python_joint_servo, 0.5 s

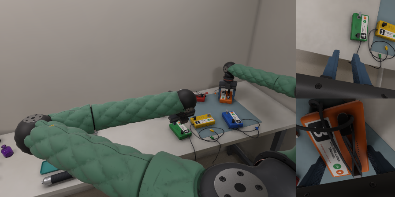R joints 66 30 -65 46 75 -92 -131, 985 -384 24, -17 12 -98, -59 -81 0, 79. L joints 87 49 -97 135 52 -80 -87, 633 121 228, 49 -7 -87, 2 -100 9, 26. Torso joints 737. Camera -66 406 845, 82 -18 -54, -26 -96 -8
right.servo_j([1.149, 0.526, -1.127, 0.811, 1.311, -1.608, -2.292])
right.gripper.move(0.079)
left.servo_j([1.525, 0.863, -1.691, 2.362, 0.913, -1.396, -1.518])
left.gripper.move(0.026)
torso.move(0.737)

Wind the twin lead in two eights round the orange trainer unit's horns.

right.servo_j([1.149, 0.526, -1.127, 0.811, 1.311, -1.609, -2.292])
right.gripper.move(0.101)
